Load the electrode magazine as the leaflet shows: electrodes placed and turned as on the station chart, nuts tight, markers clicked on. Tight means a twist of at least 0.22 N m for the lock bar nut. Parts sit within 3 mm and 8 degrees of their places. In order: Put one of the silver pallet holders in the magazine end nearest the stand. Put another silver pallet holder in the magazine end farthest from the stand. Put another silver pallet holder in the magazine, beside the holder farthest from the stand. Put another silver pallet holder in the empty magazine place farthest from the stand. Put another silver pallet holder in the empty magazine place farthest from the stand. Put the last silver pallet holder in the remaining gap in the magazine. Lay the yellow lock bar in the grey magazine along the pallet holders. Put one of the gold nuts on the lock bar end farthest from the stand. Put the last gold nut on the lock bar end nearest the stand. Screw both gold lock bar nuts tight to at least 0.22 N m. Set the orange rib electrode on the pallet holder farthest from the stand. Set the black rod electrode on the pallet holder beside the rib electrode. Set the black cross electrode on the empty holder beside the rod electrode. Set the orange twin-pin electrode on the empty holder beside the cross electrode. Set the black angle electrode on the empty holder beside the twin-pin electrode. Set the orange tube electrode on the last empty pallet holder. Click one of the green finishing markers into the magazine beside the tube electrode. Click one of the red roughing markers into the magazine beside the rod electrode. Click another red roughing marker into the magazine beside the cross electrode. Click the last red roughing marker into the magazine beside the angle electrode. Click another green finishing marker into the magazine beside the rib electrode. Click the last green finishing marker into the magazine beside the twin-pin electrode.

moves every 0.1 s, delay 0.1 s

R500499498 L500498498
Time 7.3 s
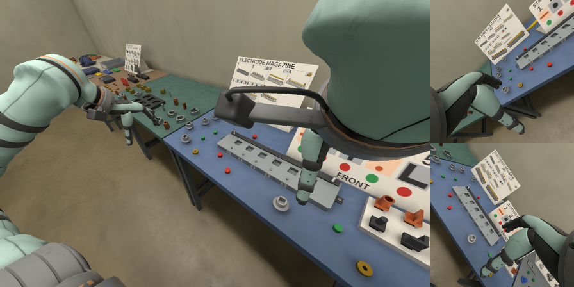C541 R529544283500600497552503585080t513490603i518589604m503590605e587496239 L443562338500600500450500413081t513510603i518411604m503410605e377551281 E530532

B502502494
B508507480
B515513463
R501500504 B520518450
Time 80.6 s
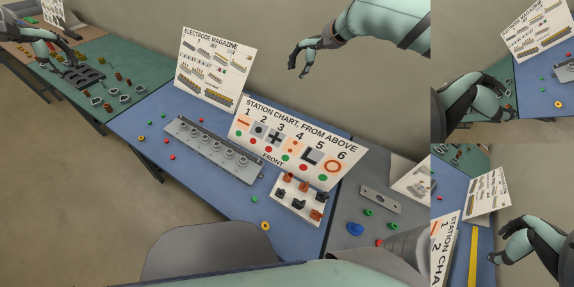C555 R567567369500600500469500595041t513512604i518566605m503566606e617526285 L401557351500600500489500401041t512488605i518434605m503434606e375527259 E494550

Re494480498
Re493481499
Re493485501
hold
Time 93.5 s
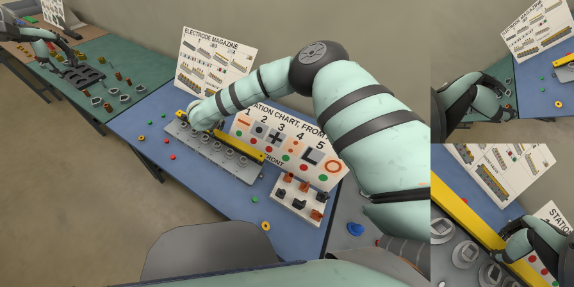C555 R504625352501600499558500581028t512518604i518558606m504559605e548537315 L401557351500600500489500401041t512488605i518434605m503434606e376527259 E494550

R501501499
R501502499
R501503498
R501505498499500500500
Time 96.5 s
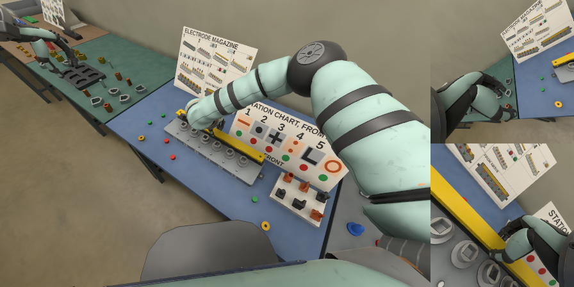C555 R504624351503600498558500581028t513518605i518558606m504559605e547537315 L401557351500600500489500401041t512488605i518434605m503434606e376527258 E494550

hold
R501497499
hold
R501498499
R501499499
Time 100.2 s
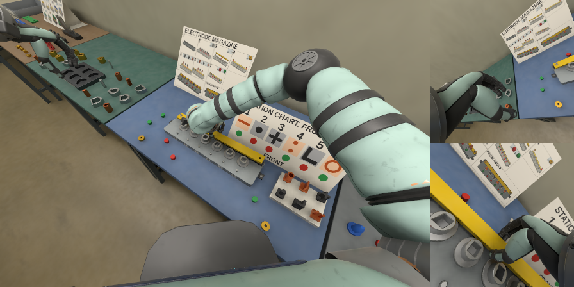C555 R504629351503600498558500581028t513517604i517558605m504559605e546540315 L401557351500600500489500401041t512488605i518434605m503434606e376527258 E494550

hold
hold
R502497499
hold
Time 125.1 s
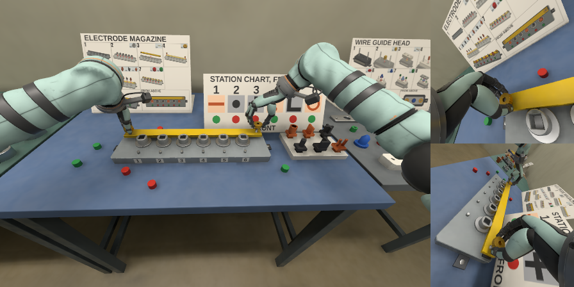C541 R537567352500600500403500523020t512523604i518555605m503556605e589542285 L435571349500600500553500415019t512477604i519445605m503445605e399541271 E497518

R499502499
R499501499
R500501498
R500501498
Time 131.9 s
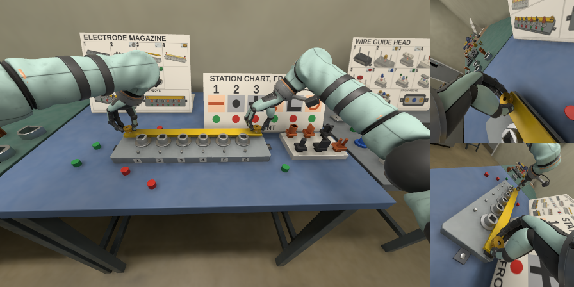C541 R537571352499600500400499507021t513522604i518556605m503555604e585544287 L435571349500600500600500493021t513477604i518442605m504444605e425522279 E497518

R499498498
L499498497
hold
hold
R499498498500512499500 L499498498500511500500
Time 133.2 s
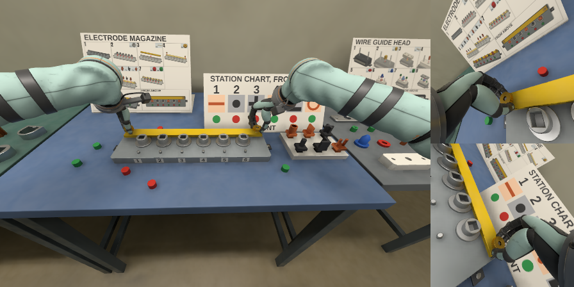C541 R537571352500600500464500593020t510522604i519555605m503555604e598534279 L434571348499600499536500407020t515476604i518442605m503445605e395529266 E497518

R500498499500548500500t505516496i498490497 L500498498500548499500
R500498499500547499500 L500499498500548499500
R500498498500547499500 L500498499500547499500
R500498498500547499500 L500498499500547499500
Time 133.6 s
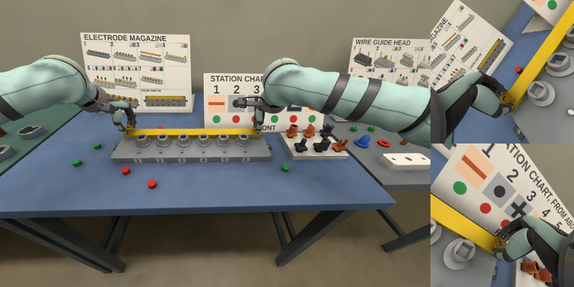C541 R537571352499600500525500597020t511522604i518555605m503555604e591528282 L434571348499600499474499403020t514476604i517442605m503444605e391535262 E497518

R500498499499548499500 L500498499500548499500
R500498498499548499500 L501498499500547499500
R500498498500545499500 L501498498500545500500t498486496
R500497498500535499500 L501498498501535500500
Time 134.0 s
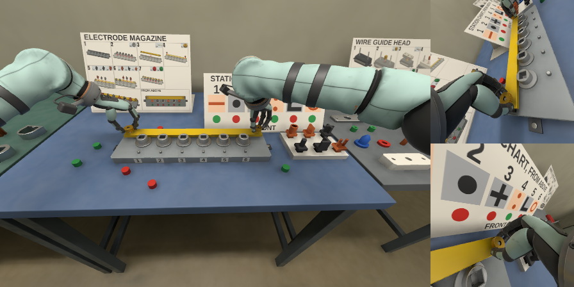C541 R537571352499600500583501555020t512523604i518556605m503555604e572522286 L434571348500600500417500444020t514476604i517442605m503444605e396541268 E497518

R500497498500522500500t503511497i499492498m501497499 L502498498501523500500t499490497i500509498m501505498
R500498497499507500500t501504499i500497499m500499499 L502498498500508501500t500496499i500503499m500502499
R500498497499494500500t500499500i500501500m500501500 L501498498499493501500t501500500i500499500m500499500
R500498498500476500500i500501500 L500498498499475501500t501500500i500498500m500498500
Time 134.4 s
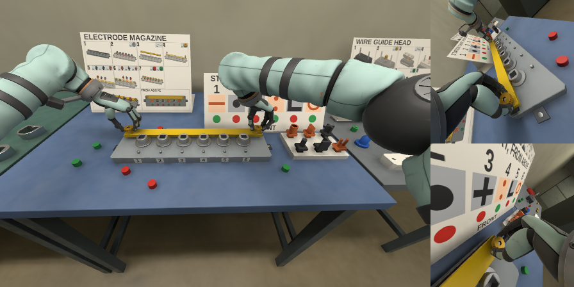C541 R537571352500600500597500525022t512522604i518557605m503556604e562521286 L435571348500600500403500475022t513478604i518442605m503444605e403542273 E497518

R500499498500460500500t500498500i500501500m500502500 L500498498500460500500t501501500i500498500m500498500
R501499498500454500500t500498500i500502500m500502500 L501498498501454500500t501502500i500498500m500498500
R501498498500453501500t500495500i500504500m500504500 L501499498501453500500t500503500i500496500m500497500
R501499499500453501500t500496500m500504500 L501498498501452500500t500503500m500497500
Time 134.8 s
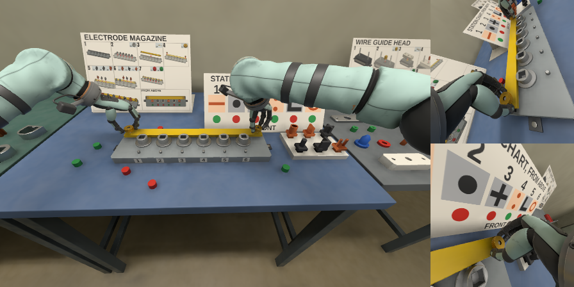C541 R537571352500600500566500575027t512520604i518560606m503559605e581524285 L434571348499600499433499426027t513479604i518439605m503441605e392539264 E497518

R501499499500453501500m501503500 L502498499501452500500t500503500i500499500m500497500
R501499499499453501500t501499500 L502498499501453499500i500501500
R502499499499453501500e525518491 L501498499500454499500t500502500e513484510
R501499499500453501500 L501498499500453500500
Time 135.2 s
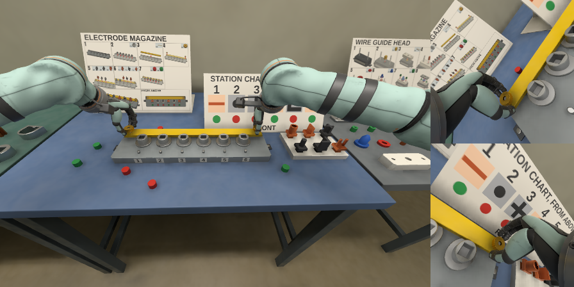C541 R536571352501600500510500600033t512517604i518563606m503562605e593531282 L434571348500600500490500400032t513482604i518437605m503438605e391534263 E497518

R501499499500453501500i500499500 L501498499500453501500
R501499499500454501500 L501498499500453501500
R501499500500454501500 L500498499500453501500
R501500500499453501500 L500498499500453501500m501500500
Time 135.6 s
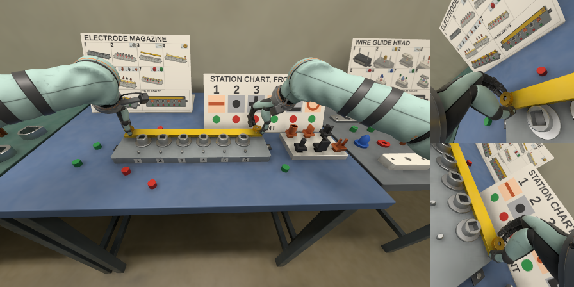C541 R537570352501600500435500576033t513516604i518562606m504562605e599540280 L434571349501600500565499424033t513483604i518438605m503437605e404526271 E497518

R500499499499454501500 L501498499500454501500
R499499498500461501500 L501497498499461501500
R499499498500470500500t500503500i500496500m500498501 L501497498499470501500t500498500i500502500m500503500
R499498498500480499500t500505500i500494500m500496501 L500497498500480501500t500496500i500505500m500505500
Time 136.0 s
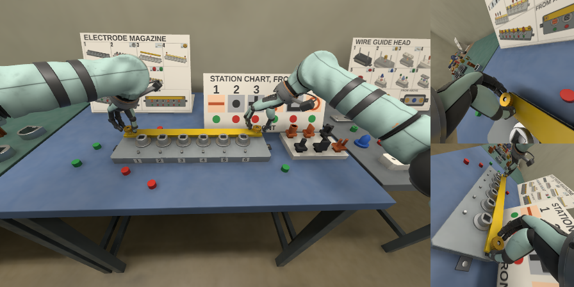C541 R537571352499600500403499523033t513516604i518562606m504562605e588544285 L434571348501600500597499477033t513483604i518438605m504438605e420522278 E497518

R499498498501488500500i500494500m500496500 L500498497500488501500m500505500
Rt500504500i500496500m500494500 Lt499496500i500505500m500505500
R500499498500499499500t500502499i500497499m500499499 L500498498500499500500t499501500i500501500m500501500
Rt500508498i499493498m500498499 Lt500495499i500503499m500501499
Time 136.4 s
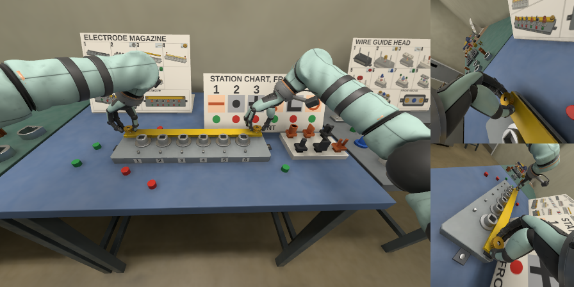C541 R537571352499600500400499507024t513520605i518557606m504557605e585544287 L434571348500600500600500493024t513480604i518442605m504444605e424522279 E497518

R499498498t501514496i499489496m500497498 Lt501489497i499507498m500502498
R500498498500502500500t501515496 L500499498500502500500t501485496i499509497m500504498
R500498498500512500500t501516496i500489497m500497499 L500499498500511500500
R500498498500524500500 L500498498500523500500t501486496i500510497m500504499
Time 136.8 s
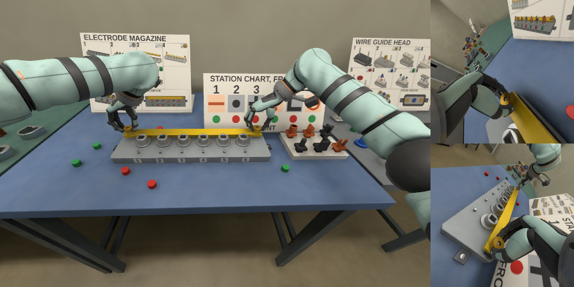C541 R537571352500600500401500511022t513521604i518555605m504556604e587544286 L434571348500600500599500489021t513478604i517443605m504445604e422522278 E497518

R500498499500535500500t501515496 L499498498500535500500
R500498499500543500500m500497499e524490487 L499499499500543499500
R500498499500546500500 L500499499500546499500
R500498499501546500500 L500499499500547499500e465515483
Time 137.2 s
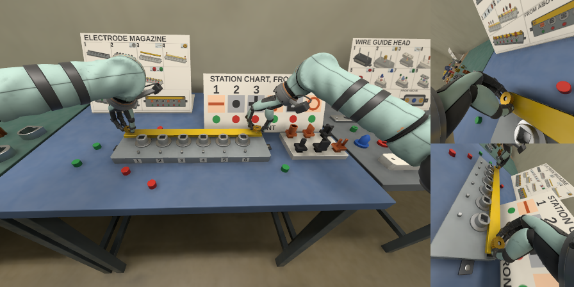C541 R537571352501600499417501555021t511522604i519555605m503556604e596542281 L434571349500600500584500446021t513477604i518443605m504445604e410525274 E497518

R500498499501547500500t504514496 L500499499500547499500
R500498499500547501500 L500498498500547499500
R500498499500547501500 L500498498500548499500
R500498498500547500500 L501499498500548499500
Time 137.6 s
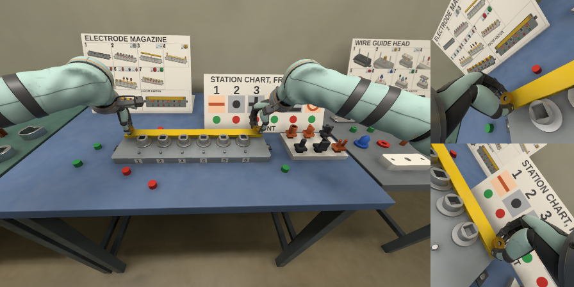C541 R537571352500600499481501598021t511522604i519555605m503556604e596532280 L434571349499600499519499402021t513477603i518442605m503445604e393532264 E497518

R500498498500547500500 L501498498500547499500
R500498499500548500500 L501498498500547499500
R500498498500548499500 L501498498500547499500t500488497i500512497m500505499
R500498498500547499500t505514496 L501498498500547499500
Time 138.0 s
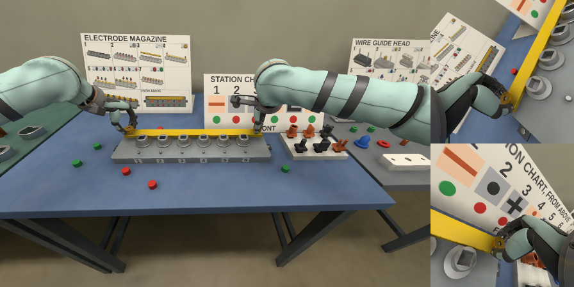C541 R537571352499600500551501586020t512522604i519555605m503556604e582524284 L434571349499600500450499413021t513476603i518442605m503444605e391539264 E497518

R500498498500547499500 L502498498500548499500
R500497498499546499500 L502498498499546499500
R500497498499535500500 L502498498500535500500
R500497497500522500500t502511497i499492497 L502499497500522500500t502491498i499509498m501504499
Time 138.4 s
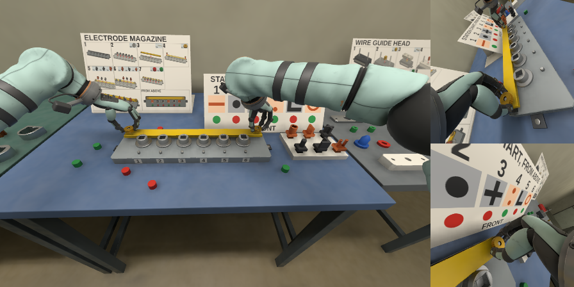C541 R537571352500600500591500541020t513522604i519555605m503556604e566521286 L434571349500600500409500459021t511477604i518443605m503444605e400543271 E497518

R500498497500508500500t501503499i500497499m500499499 L501498496500507500500t501497499i500502499m500501499
R500498497500494500500t500499500i500501500m500501500 L501498497500493501500t500500499i500499500m500499500
R500498497500475500500t500498500i500501500m500501500 L500498497500475501500t500501500i500498500m500498500e479499486
R500498497500460500500t500498500i500501500m500502500 L500498498500460501500i500498500m500498500
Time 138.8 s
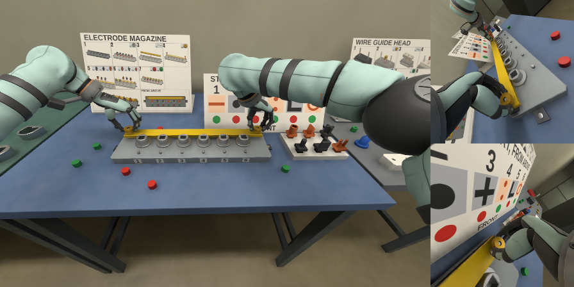C541 R537571352500600500596500527022t514521604i519556605m503557604e562521286 L434571348500600500404500473023t511478604i518442605m503444605e403543273 E497518

R500498498500454501500t500497500i500502500m500502500 L501499498500453500500t501502500i500497500m500498500
R501499499499453501500i500502500m500503500 L501499498500452499500t500503500i500497500m500497500
R501500499499453500500t500498500e539516493 L501499499501452499500
R501499499500453501500m500501500 L501498499501452500500t500501500i501500500
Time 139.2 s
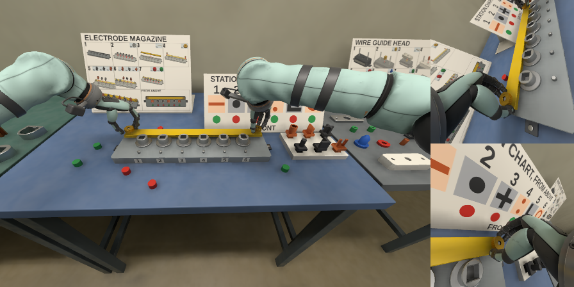C541 R537571352500600500559500581028t514519604i519559606m503560604e581524285 L434571348499600499440499420028t511480604i518439605m503440605e392539264 E497518

R501499499500453501500i499502500 L501498498501453500500t501501500i500501500m500499500
R502499499500454501500t499499501m500501501 L501498499501454500500t501502500i499500500m500499500
R502499499500453501500 L501498499500453500500t501502501
R501499499499453501500 L501498499500453501500
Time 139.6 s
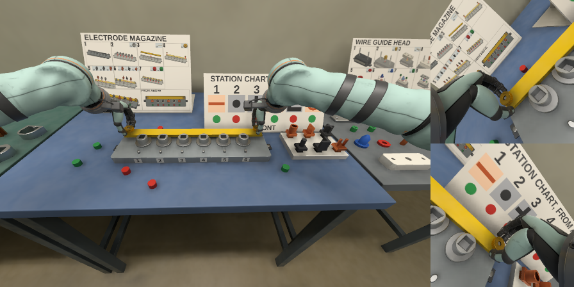C541 R536571352501600500492500600031t513517604i518562606m503561605e596531280 L434571348500600500508500400031t512482604i518438605m503438605e392532264 E497518

R501499499499453501500 L501498499500453501500e533485521
R500499500499454501500 L501498499500453501500
R500499499499454501500 L501498499500453501500
R500500499500454501500 L500499499500454501500
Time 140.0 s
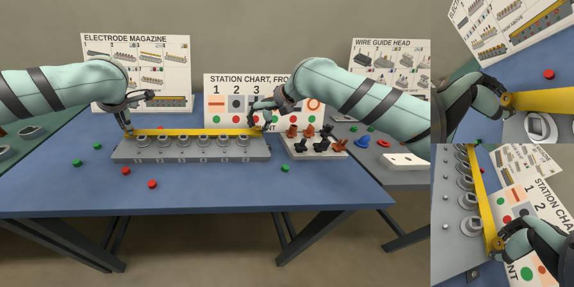C541 R537571352501600500423501563032t513517605i518562606m503562605e597541281 L434571349501600500577499437033t512483605i518438605m503438605e409524274 E497518

R499499499500461501500 L500498498500461501500
R499499498500470501500t500504500i500496500m500497500 L501497498500470501500t500496500i500502500m500503500
R499498498500480500500t500506500i500494500m500495500 L500498498500480501500t500494500i500504500m500505500
R499498498500488500500t500506500i500494500m500495500 L500498498500488501500i500504500m500505500
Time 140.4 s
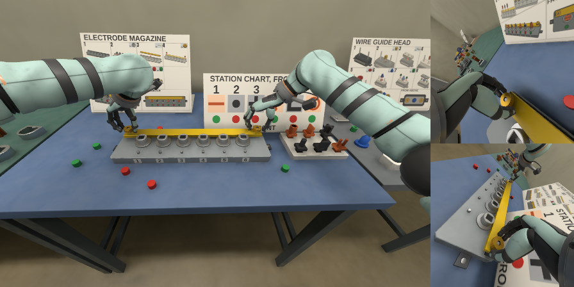C541 R537571352499600500401499515028t513519605i518560606m503560605e587543286 L434571348500600500599500485030t512481605i518439605m503440605e422522278 E497518

R499498498500494500500t500501500i500497500 L500498498500494500500t500498500i500504500m500505500
Rt500507498i500496498m500499499 Lt501500500i500504500
Rt501513496i499492497m500498498 Lt501496499i500501500m500500499
Rt501518495i499490497m501497499 Lt501491498i500503499m500501499
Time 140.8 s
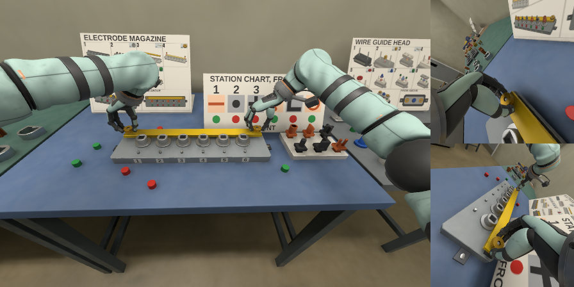C541 R537571352499600500400499507023t513520605i518557606m503556605e585543287 L434571349500600500600500493024t512480605i518442605m503444605e424522279 E497518

R499498498500502499500t501517495 L500499498500502500500t501486496i500506498m500502499
R499498498500512499500i500490497m500497499 L499499498500511500500i500507498
R499498498500524500500i500489497 L499499498500523500500i499508498m501504499
R499498498500535500500t503513497i499491498 L499499498500535500500t501487497i499509498
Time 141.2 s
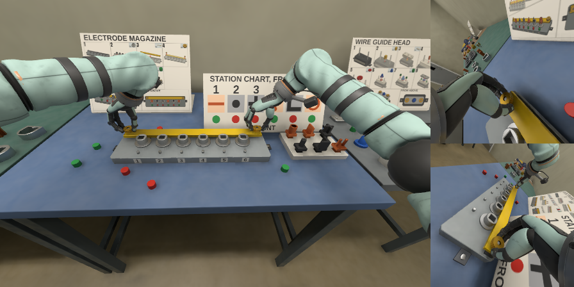C541 R537571352500600500402500520021t511522604i518556605m503556604e590544284 L434571348500600500598500481021t513477604i518442605m503444605e419522277 E497518

R499498499500543500500t504515496i499490497e525490487 L499499498500543499500t500486497i499510498m500504499
R499498499501546500500t504516495 L499499498500547499500t500485496m500505499
R499498499501547500500 L499499499500548500500i500511497e464516483
R500498499500547501500 L499499499500547499500
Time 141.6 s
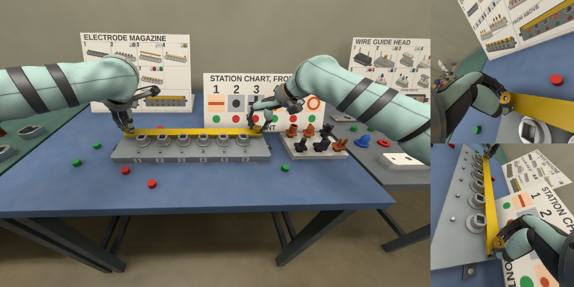C541 R537571352501600500434501575020t512522604i518555605m503556604e599537279 L434571348500600500567500426020t513476604i517442605m503445605e402527270 E497518

R500498499500547501500 L500499499500548499500
R500498499500547500500 L500499499500548499500
R500498499500547500500 L501499499500547499500
R500497499500548500500 L501499499500547499500
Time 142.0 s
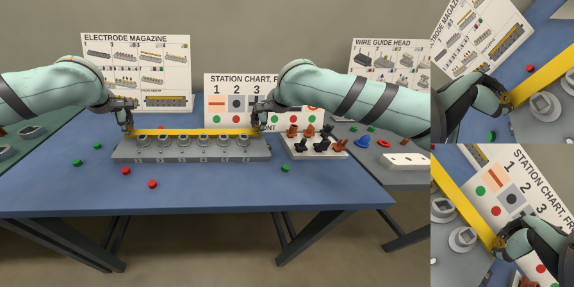C541 R537571352499600500499500600020t512523604i518556605m503556604e594529281 L434571348499600499501499400020t513476604i518442605m503445605e392533263 E497518

R500497499500548499500 L501498498500547499500
R500498499500547499500 L501498498500548499500
R501497498500547499500 L501498498500548499500
R501497498499548499500 L502498498500547500500
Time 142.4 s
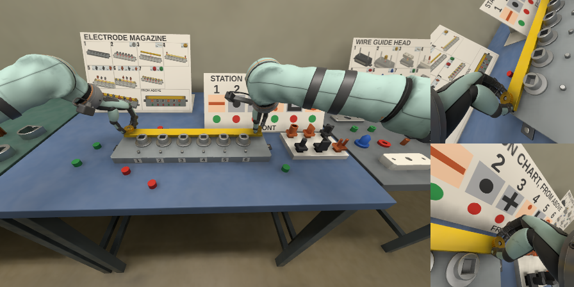C541 R537571352499600500565500576020t512523604i518556605m503556604e577522285 L434571348500600499435499424020t512476604i518442605m503445605e393540265 E497518

R501498498499546499500 L502498498500545500500
R501497498500535499500 L502498497500535500500
R501497498500522500500t503511497i499492498 L502498497501523500500t501490497i500508498m501504498
R501497497500507500500t501504500i500497500m500499500 L502498497500508501500t501497499i500503499m500501499
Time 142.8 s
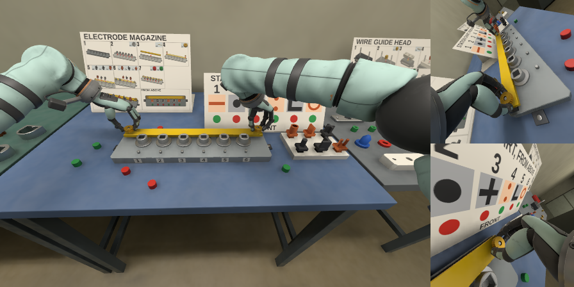C541 R537571352500600500596500527020t512523604i518556605m503556604e561520286 L434571348501600500404501473020t511476604i518442605m503445605e404542274 E497518

R500498497500493500500t500499500i500501500m500501500 L502498496500494502500t501500500i500499500m500499500
R501498497500476500500t500499500i500501500m500501500 L501498497500475502500t501500500i500498500m500498500
R501498497500461500500t500498500i500502500m500502500 L500498497499459501500t501501500i500497500m500498500
R501498498500454500500t500498500i500502500m500502500 L501498498500453500500t500502500i500497500m500498500
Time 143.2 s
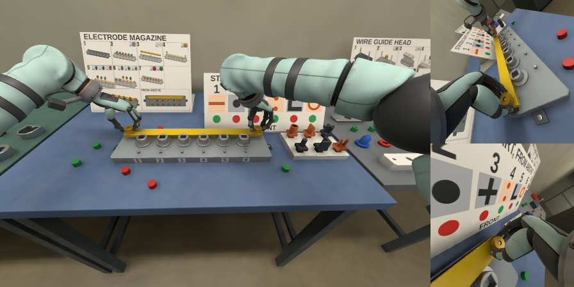C541 R537571352500600500588500547024t512521604i519558605m503558605e571520285 L434571348500600500412499453024t512478604i518440605m503443605e396542268 E497518

R500499499500453501500t500497500i500502500m500503500 L501499499501453500500t500505500i500496500m500495500
R501500499500453501500m500502500 L501499499501453500500i500497500
R501499499500453500500t500497500e536518492 L501498499501453500500t501503500i499500500m500497500
R501499499500453500500i499501500m500501500 L501498499501453500500i500501500
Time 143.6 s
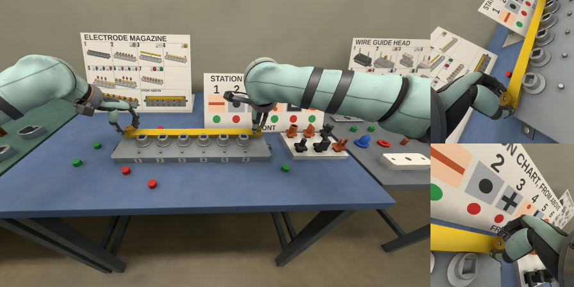C541 R537571352501600500536500593029t512518604i519561606m503561605e589527282 L434571348500600499464499407033t512482604i518436605m503438605e391536263 E497518

R501499499499453501500 L501498498500453500500
R502499499499453501500m501501500 L501498499500453500500m500501500e521484515
R502499500500453501500i500501500 L500498499500453501500
R501499500500453502500 L500498499500453501500
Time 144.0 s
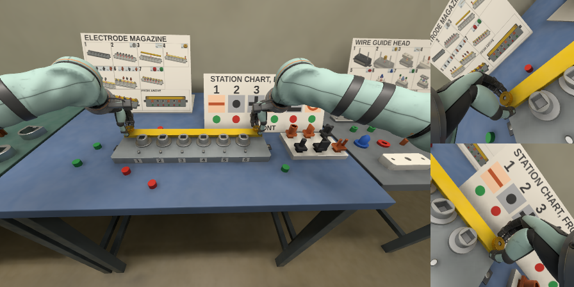C541 R537571352502600500466501594032t512517604i518561606m503562605e599535279 L434572349501600499534499406033t512483604i518437605m503438605e397529267 E497518

R501500499499453501500 L500498499500452501500
R500499499499453501500 L501498499500452502500
R499499499499455501500 L501498499500454502500
R499499499500461501500 L500497498500462501500
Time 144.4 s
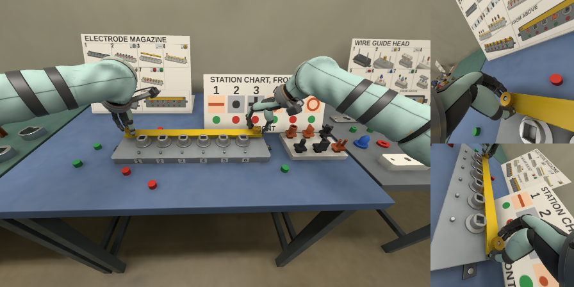C541 R537571352500600500413501549032t512517604i518562606m504562605e594542283 L434572349501600500588499452033t513483604i518437605m503438605e413524276 E497518

R499499498500470501500t501503500i500496499m500498500 L500497498500471501500t500497500i500502500m500503500
R499498497500480500500t501505500i500494499m500496500 L500497498500480501500t500495500i500504500m500505500
R499498498500488499500i500495500 L500497498500488501500i500504500m500505500
R499498498500494499500t500504500i500497500m500496500 L500498498500494500500t500496500i500504500m500505500
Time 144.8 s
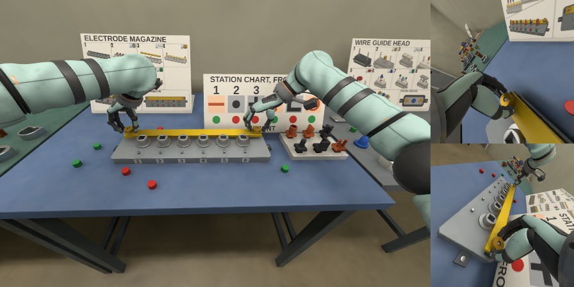C541 R537571352499600500401499512028t513519604i518559605m504560605e587543286 L434571349500600500599500488028t513481604i518439605m503441605e422523278 E497518

Rt500499500i500497500m500496500 Lt500501500i500504500
Rt500503499i500499499m500501500 Lt500498500i500501500m500501500
Rt500509498i500495499m500500499 Lt501491498i499504499m501502499
R500498499500502500500t501516496i499492498m500498499 L500499498500502500500t502485496i499508498m501503498
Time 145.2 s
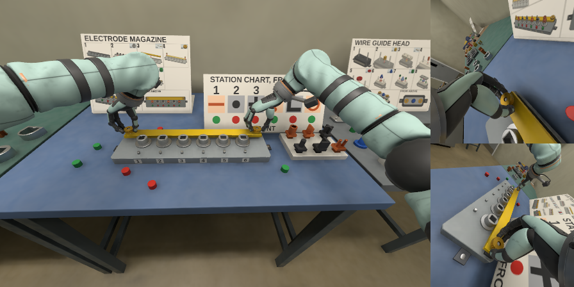C541 R537571352500600500400500507024t513520604i518556605m504557605e585543287 L434571349500600500600500493024t512479605i518442605m503445605e424523279 E497518

R500498499500512500500t501517496i499491498m500496499 L500499498500512500500t502484495i499509497m500504498
R500498498501524500500i499490497 L499499498500523500500t501484495i500511497m500506498
R500498498501535500500 L499499498500534500500
R499498499500543500500m500496499e525490487 L499499499500543500500t500485496
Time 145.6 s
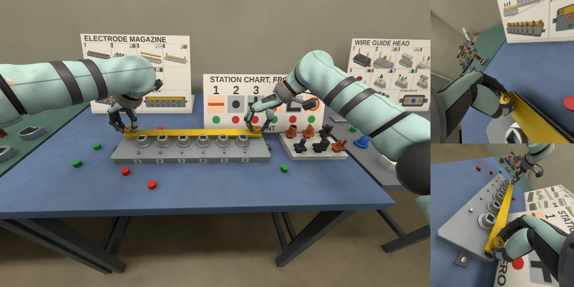C541 R537571352500600500405500532021t512522604i518556605m504556604e593543283 L434571349500600500595500469020t514477604i518442605m503445605e414524276 E497518

R499498499500547500500 L499499499500547499500e461514484
R500498499500547500500 L499499499500548499500
R500498499500547501500 L500499498500548499500
R500498499501547501500 L500499498500547500500
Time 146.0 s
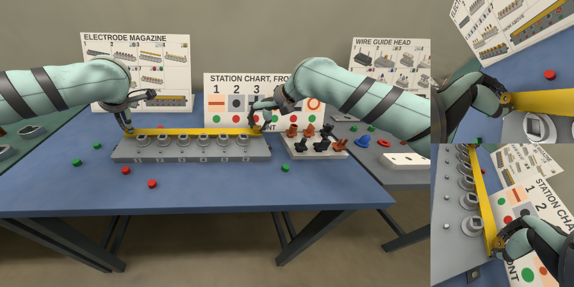C541 R537571352501600499441501580021t511522604i518556605m503556605e599536279 L434571348500600500560500420020t514477604i518443605m503445605e401527270 E497518

R500498499501547500500 L500498499500547500500
R500498499500547500500t504515496 L500498499500548499500
R500498499500548500500 L500498498500548499500t499486495
R501498498500548500500 L500498498500547499500
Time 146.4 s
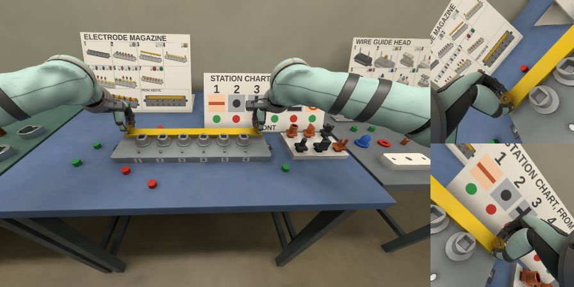C541 R537571352500600500517500599021t512522604i518556605m503556605e590526282 L434571348499600499483499401020t514476604i518442605m503445605e391536262 E497518

R501498498500547500500 L501498499500547499500
R500498498500547500500 L501498498500547499500
R500498498499547499500 L501498498500547499500
R500498498499545499500 L501498498500546500500
